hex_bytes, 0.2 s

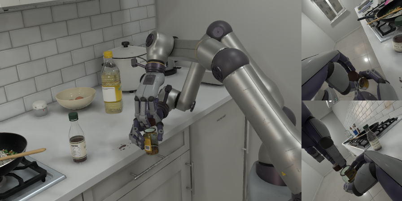R -37 513 1008, 18 31 -93, -98 1 -19, 40, tips 17 22 137, 25 77 138, 6 78 137, -14 77 134. L -41 447 1009, 2 100 1, 36 -1 93, 31, tips 16 -25 137, 24 -72 138, 6 -74 138, -11 -28 71. Camera 1505, -2 35 94, 100 7 0

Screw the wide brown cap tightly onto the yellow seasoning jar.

800800800800800800C2580080080080080080080080080080080080080D805827800800800D79800800800800800800800800800800800800
